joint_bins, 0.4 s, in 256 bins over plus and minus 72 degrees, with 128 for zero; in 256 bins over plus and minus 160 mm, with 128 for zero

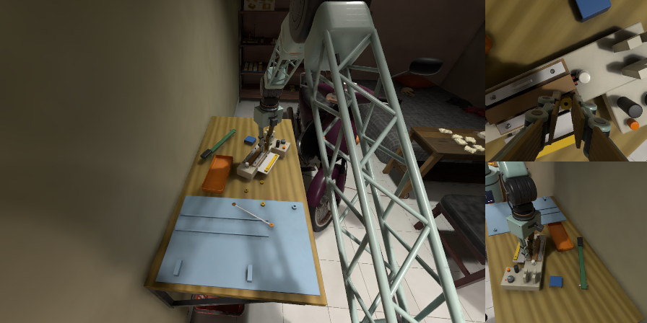R joints -11 51 84 0 45 -23, 914 167 94, 0 0 -100, 55 -83 0, 19. Torso joints 145. Camera 63 217 760, 73 6 -68, 9 -100 0

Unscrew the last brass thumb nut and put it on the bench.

128 128 128 127 128 66 16 128
